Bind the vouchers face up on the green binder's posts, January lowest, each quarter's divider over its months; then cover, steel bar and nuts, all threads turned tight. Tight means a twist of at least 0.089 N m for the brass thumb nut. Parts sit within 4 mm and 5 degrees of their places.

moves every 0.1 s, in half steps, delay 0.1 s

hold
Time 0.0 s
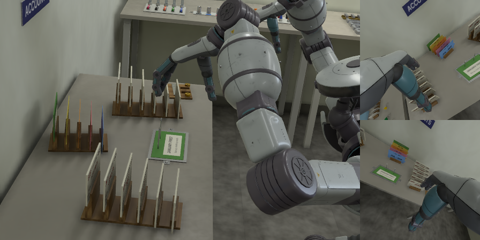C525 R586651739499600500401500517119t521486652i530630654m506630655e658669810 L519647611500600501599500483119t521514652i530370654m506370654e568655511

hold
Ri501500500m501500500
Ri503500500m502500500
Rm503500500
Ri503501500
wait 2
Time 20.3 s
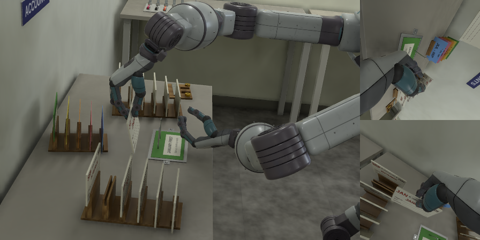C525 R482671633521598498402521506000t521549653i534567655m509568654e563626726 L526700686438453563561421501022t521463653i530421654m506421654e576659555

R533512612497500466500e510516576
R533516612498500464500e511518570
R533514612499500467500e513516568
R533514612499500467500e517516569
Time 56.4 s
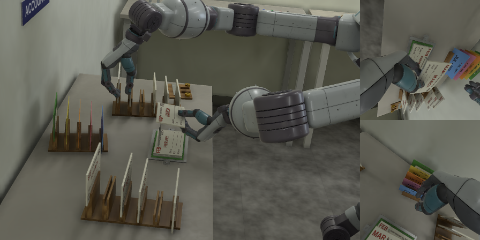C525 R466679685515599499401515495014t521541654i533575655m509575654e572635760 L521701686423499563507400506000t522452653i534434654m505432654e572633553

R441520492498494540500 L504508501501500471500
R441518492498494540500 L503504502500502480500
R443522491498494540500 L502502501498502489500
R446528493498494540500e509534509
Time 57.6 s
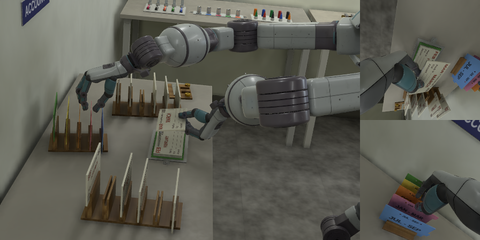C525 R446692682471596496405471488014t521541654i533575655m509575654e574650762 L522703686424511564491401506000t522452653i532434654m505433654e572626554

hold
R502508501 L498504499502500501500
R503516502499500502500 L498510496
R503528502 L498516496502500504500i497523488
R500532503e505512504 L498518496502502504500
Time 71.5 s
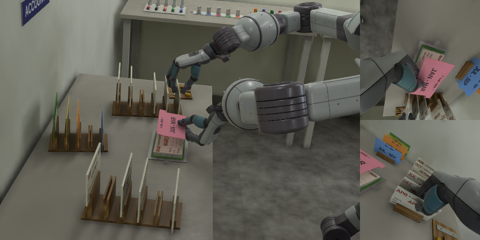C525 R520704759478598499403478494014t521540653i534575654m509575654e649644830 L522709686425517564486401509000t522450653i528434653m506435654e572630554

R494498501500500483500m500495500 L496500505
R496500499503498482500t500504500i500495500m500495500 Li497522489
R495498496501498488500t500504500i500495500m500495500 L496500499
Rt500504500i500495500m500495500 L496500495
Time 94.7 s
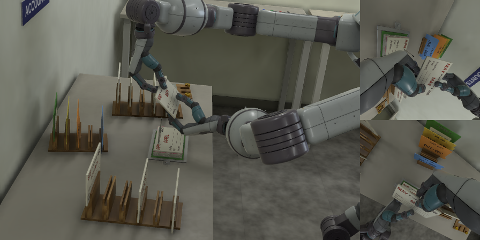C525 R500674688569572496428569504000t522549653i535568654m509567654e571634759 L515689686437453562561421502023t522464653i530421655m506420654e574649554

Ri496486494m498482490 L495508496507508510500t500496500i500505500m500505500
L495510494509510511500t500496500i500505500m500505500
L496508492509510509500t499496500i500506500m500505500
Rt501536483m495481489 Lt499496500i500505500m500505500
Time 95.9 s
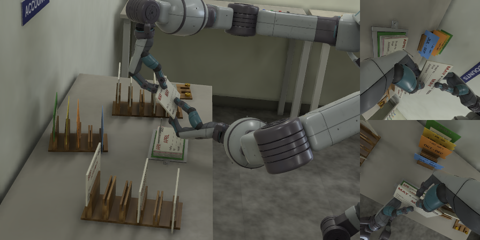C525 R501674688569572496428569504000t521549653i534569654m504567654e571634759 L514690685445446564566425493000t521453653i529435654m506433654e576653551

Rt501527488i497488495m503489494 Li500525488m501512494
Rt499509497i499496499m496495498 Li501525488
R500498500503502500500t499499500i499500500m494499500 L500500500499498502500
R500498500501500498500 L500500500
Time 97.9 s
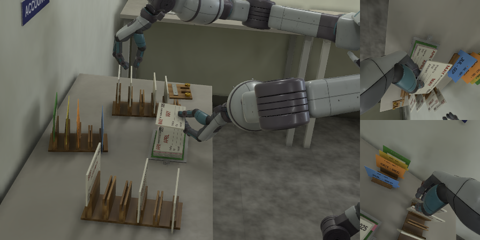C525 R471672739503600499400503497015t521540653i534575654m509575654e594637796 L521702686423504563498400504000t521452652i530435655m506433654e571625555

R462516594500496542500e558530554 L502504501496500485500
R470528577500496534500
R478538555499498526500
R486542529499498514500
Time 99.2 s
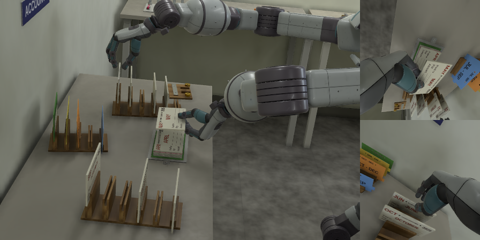C525 R463682756477597499403477494015t521540653i534575654m509575654e604646805 L521703686423511563490401506000t521452652i530435655m506433654e571620556

R499532502 L497516498501504488500
R500532500 L500520500
R500526500498500499500 L498520499
L500516500
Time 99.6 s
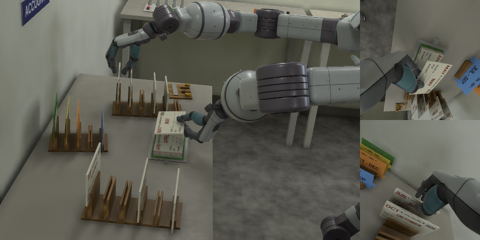C525 R463688756478598499403478494015t521540653i534575654m509575654e604649804 L521707686426515565484401505000t521452652i530435655m506433654e571620556

R500506500 L500512500
L500506500
hold
hold
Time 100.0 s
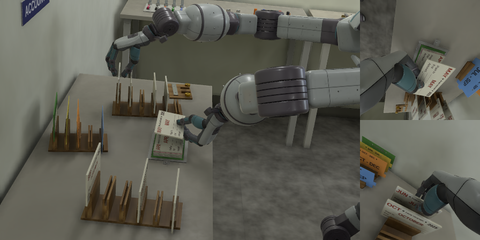C525 R463689756479598498402479494015t521540653i534575654m509575654e604649804 L521709686426515565484401505000t521453652i530435655m506433654e571622556

R497500500502500494500i500499500m500499500e487486493 L499500502
R496500499502500487500t500504500i500496500m500495500 L499500504
R494498498500500483500 L496500505
R496500499500500483500i500496500m500495500 L494500501
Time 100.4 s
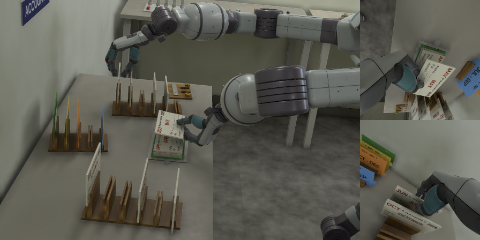C525 R462689756484599499401484494011t521542653i534573654m509573654e601646802 L521709686426515565484401505000t521453652i530435655m506433654e570622557

R497498500501500488500t500503500i500495500m500495500
Rt500503500m500495500 L498500496
Rt500503500i500495500m500495500 L499500494
Rt501505499i499498499m500498499 L502500494
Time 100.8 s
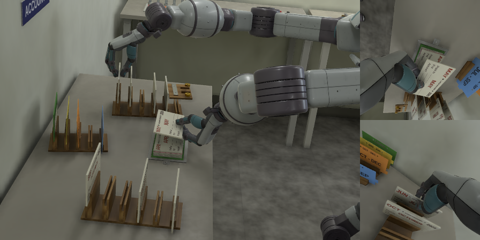C525 R462689756491600499401491494003t521545653i534568655m509567655e599645800 L520709686426515565484401505000t521453652i530435655m506433654e571622556

R499498502t502519493i498492496m499492495 L505500496t506466484
R497492500t504532486i496486493m499486491 L506502499
R500476497t505535484i496484493m498484491 L505500504
R500458493i496483493m498483491 L504500505
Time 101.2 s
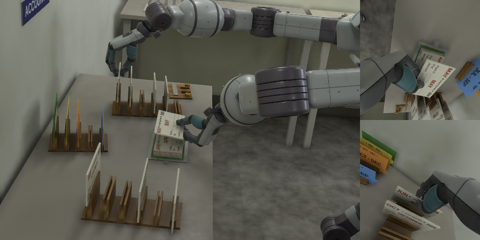C525 R462688756491600499401491494000t522548652i533567654m510566654e599645800 L521709685426515565484401505000t522453652i530435655m506433654e571622556

R501438481
R502424467 L499500504
R502420452t506534484i498482492e482464487
R501424447e477460484 L497500500
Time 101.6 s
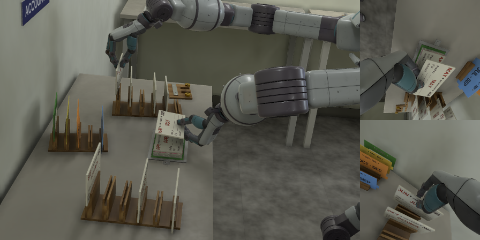C525 R463676752490600499401490494000t520547652i531567654m503565653e597640799 L521709686425515565484401505000t522453652i530435655m506433654e570622556

R502442457
R501464471 L498500496
R499482487 L498500499
Rt504534484
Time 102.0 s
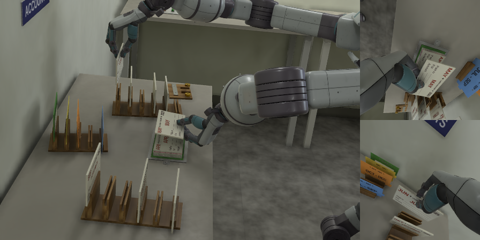C525 R463665744491600499401491494000t521548652i532567654m503565653e594635797 L521709685426515565484401505000t522453652i530435655m506433654e571622556

R500500500
hold
hold
L502500501
L505500504
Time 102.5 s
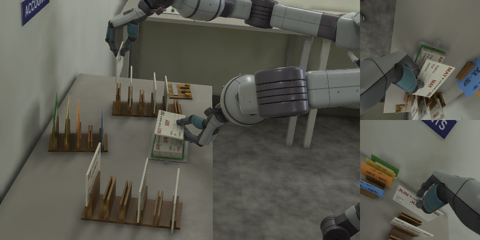C525 R463665744491600499401491494000t520548652i532567654m503565653e594635796 L521709685426515565484401505000t522453652i530435655m506433654e571622556

hold
Rt503533484 L500500503
L500498500
L500498497
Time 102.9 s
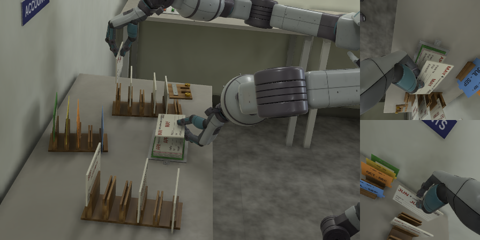C525 R463665744491600499401491494000t520548652i532567654m503565653e594635796 L522709686425516565484401505000t522453652i530435655m506433654e570622556

L499500494
L501500496
L502500497
L506500499
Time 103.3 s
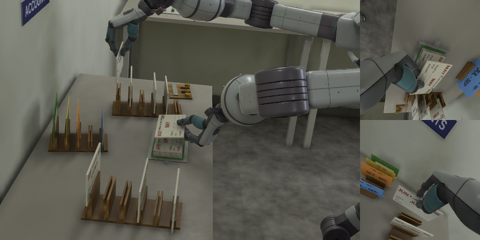C525 R463665744491600499401491494000t520548652i532567654m503565653e594635797 L522709685426516565484401505000t522453652i530435655m506433654e571622556

Rt502533485m504484491 L507500500
L508500503
L506498505
L503498507
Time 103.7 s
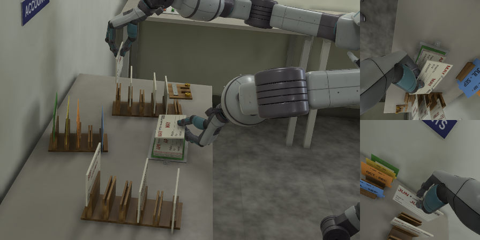C525 R463665744491600499401491494000t520548652i532567654m503565653e594635796 L522709685425516565484401505000t522453652i531435655m506433654e571622556

hold
L500500503
Rt501533484i498481491
L501498498
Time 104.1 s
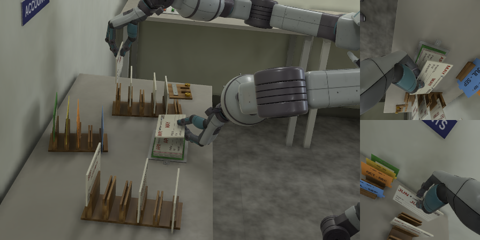C525 R463665744491600499401491494000t520547652i532567654m503565653e594635796 L522709686425516565484401505000t522453652i531435655m506433654e570622556

hold
Rm504483490
L503500500
Ri494483492m503483490
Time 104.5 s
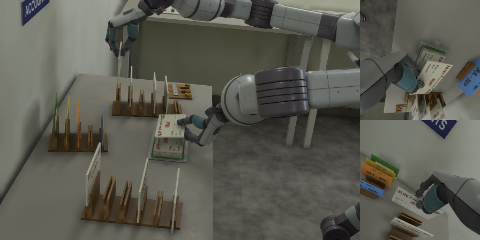C525 R463665744491600499401491494000t519547652i535565653m507566654e594635797 L522709685426516565484401505000t522453652i531435655m506433654e571622556

Rt501534484i494484493m498487493
R505500494500500497500 L502500501501500496500t503482493i499514494m500506497
R512500484500502493500t504534485m501484491 L502502501499500487500t501500500i500501500m500501500
R522504462500502483500 L500506500498500479500t500501500i500499500m500499500
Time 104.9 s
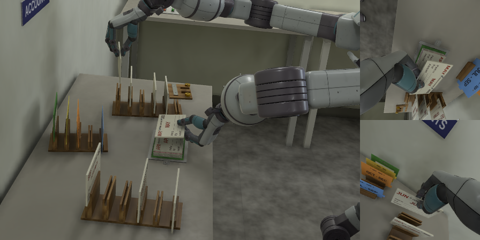C525 R463665743492600499400492494000t517547652i532565654m508567654e594635796 L522709686426517565482402505000t522453653i531435655m506433654e570620556

R537506438500504473500 L500512500496500468500
R547510421500504466500m498485492 L498514499496500460500t500499499i500499499m500499499
R550510413501504461500e459478451 L497512498496500460500t500500499i500499500m500499500e492430539
R552512414499504460500 L501510498497500466500t500504500i500494500m500496500
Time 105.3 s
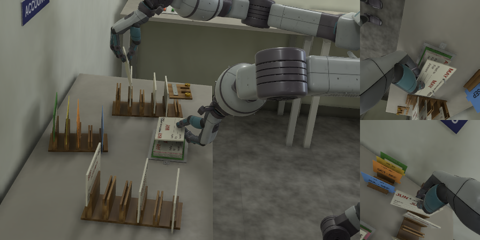C525 R472667731510599499401510497000t517548652i531564653m511567654e587633789 L522712685431534565461408506003t522456653i531433655m506431654e569607563

R553514410500504458500 L511510498499500474500t499509500i500488500m500490500e499494504
R554514408500504458500t506533485i498485493m496484492 L520512500499500484500t499509501m500490500e500526490
R555512406500506458500 L524520498t500505500i499493500m500494500e501544478
R555516406500506458500 L524524498t500501500
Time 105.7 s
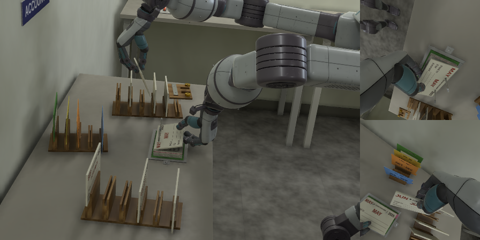C525 R484670713537593498407537500000t516548652i532564653m509568655e579631777 L525715686437544564447415507020t521464653i531424654m506421654e569609562

R555516409500504458500t508533485m499482490 L522524496t500499500i499494501
R553518412500504458500 L526520499i500492502
R546516422500504463500 L530504499i500497500
R537510438499504470500 L531486498500500503500i500501500
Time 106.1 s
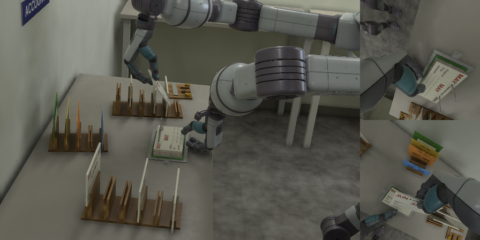C525 R496673696561579497421561503000t517548652i532564653m511568654e573633763 L530719685437544564447415507023t521463653i530419655m506421654e569613561

R524504463501502481500 L527476497501500508500
R513502482t508533485i497486493m495483491 L516474499500500517500
R504500495500500497500 L502478501500500527500
Rt509534484m497482490 L493482503502500536500
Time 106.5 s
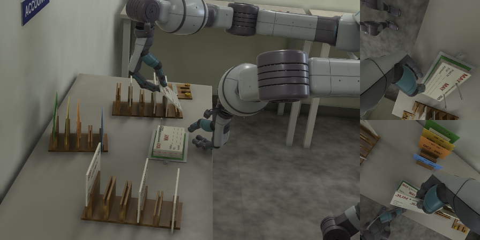C525 R501673688569572496428569504000t517548652i532564653m507568655e571634758 L534714685434539564454412507022t521463653i530421654m506421654e571615557

Rm502481490 L489482502504500540500
L487480501505498541500
Ri497483492m503482490 L487478501504498542500
Rt506533485m497484491 L487478501504498542500
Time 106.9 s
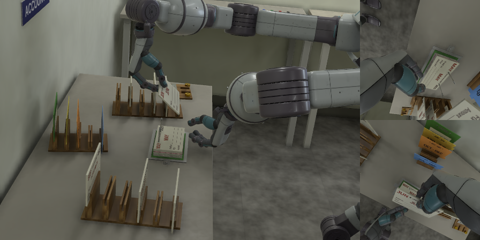C525 R500673688569572496428569504000t520548652i532566654m511566654e571634758 L531710685426520564478403506022t521463653i530421654m506421654e572626553

L486480502504498542500
L486482502504498542500e504558498
Rm499483490 L486482502504500542500e505554496
L486480499504500542500e506550499
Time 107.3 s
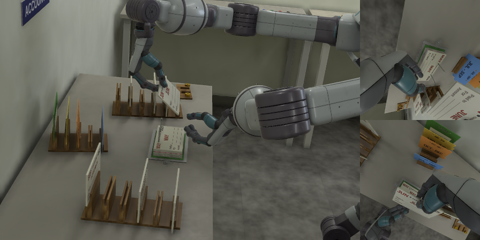C525 R500673689569572496428569504000t519548652i530567654m508567654e571634758 L528704685423497564507400504022t521463653i530421654m506421654e573636552

L486482499504498542500
L484482501504498542500
L483484503504498542500
L482482502502500541500
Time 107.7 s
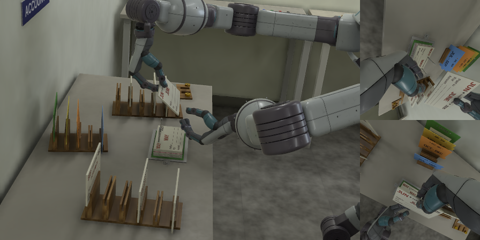C525 R500673689569572496428569504000t519548652i530567654m508566654e571634758 L525699685427475563534406503022t521463653i530421654m506421654e574646553

L483482500502500541500
L478478499502498536500e500524510
L477478501502498524500e497510510
L470472503501500516500e495494506
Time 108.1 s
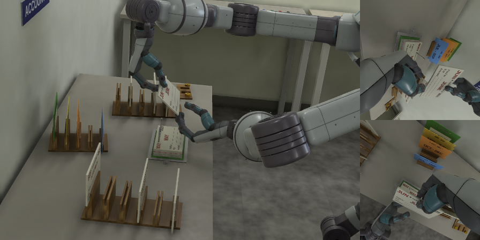C525 R500673688569572496428569504000t519548652i530567654m508566654e571634758 L522694685435456563557418502022t521463653i530421654m506421654e574651554

Re500494503 L468474504e496486502
L469474502e496480499
L477480501e497484500
L487490501e498492503
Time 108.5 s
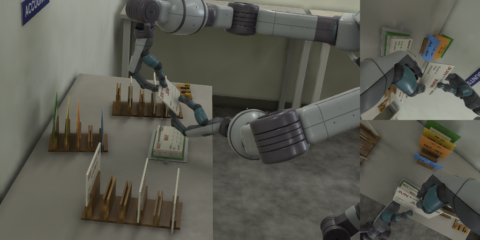C525 R500673689569572496428569504000t519548652i530567654m508566654e571633759 L516689686438453563561421502022t521463653i530421654m506421654e573648555

R500500500
hold
hold
L502500504502496501500t500498500i500502500m500503500
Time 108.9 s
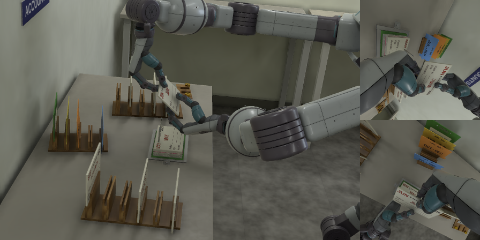C525 R500674689569572496428569504000t519548652i530567654m508566654e571633759 L515688686438453563561421502022t521463653i530421654m506421654e573647555

L503502507502492504500t500496500i500504500m500504500
L503504510505492504500t500496500i500504500m500504500
Lt500496500i500505500m500505500
L500502503503498500500t500496500i500505500m500505500
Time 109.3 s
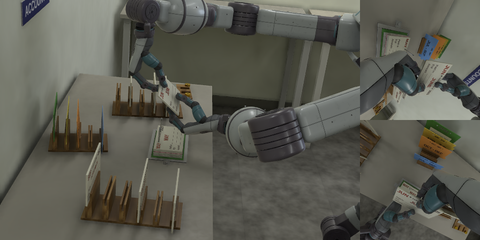C525 R500674689569572496428569504000t519548652i530567654m508566654e571633759 L515688687436451559562422503014t521460653i530425654m506425654e572651558

Lt500496500i500505500m500505500
Lt500496500i500505500m500505500
Lt500496500i500505500m500505500
Lt500496500i500505500m500505500
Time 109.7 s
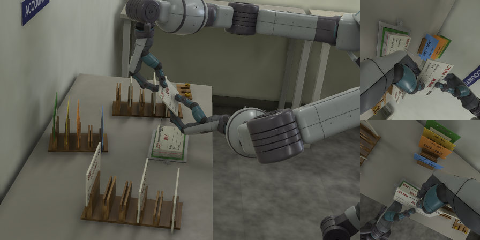C525 R500674689569572496428569504000t519548652i530567654m508566654e571633759 L515688687435451558562422502004t522456653i530431655m506431654e572651558

Lt500494498i500504498m500502499
Lt502480493i500511495m500505497
Lt504467485i499519490m500509494
Lt504465483i499522489m501511494
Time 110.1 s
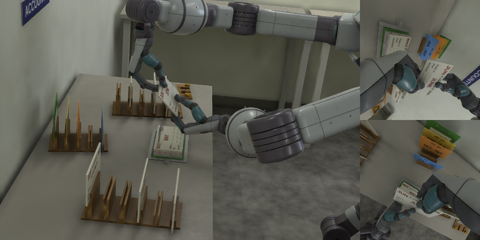C525 R500674689569572496428569504000t519548652i530567654m508566654e571633759 L515688687435451558562422502000t522453653i530434654m506433654e572651558

Rt503517494i500491497m500491496 Lt505465483i500523489m501512494
R500498500501502498500t500501500i500499500m500499500 L500500500499500502500
Rt500499500i500501500m500501500 Lt505466484
R500500500500500500500 L500500500500500500500
